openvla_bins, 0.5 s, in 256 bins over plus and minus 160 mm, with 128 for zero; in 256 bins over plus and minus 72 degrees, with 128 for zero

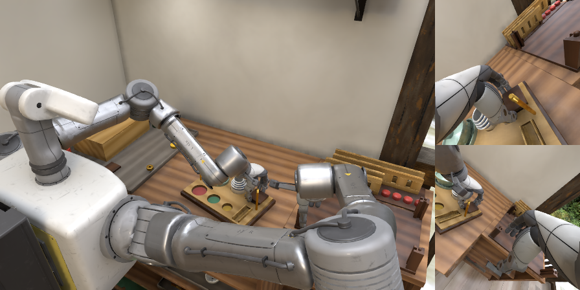R 241 184 939, 2 82 57, 41 -53 74, 70, tips 12 8 134, 25 94 136, 6 94 135, -11 94 131. L 134 169 1189, 3 81 58, -66 45 -60, 49, tips 13 -17 134, 26 -82 135, 7 -82 135, -11 -47 60. Base. Camera 866, -2 -82 -57

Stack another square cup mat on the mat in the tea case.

128 128 128 128 128 128 172 128 128 128 128 128 128 128 128 128 128 128 128 124 128 133 128 127 128 84 128 128 128 128 128 128 128 128 128 128 128 128 128 128 128
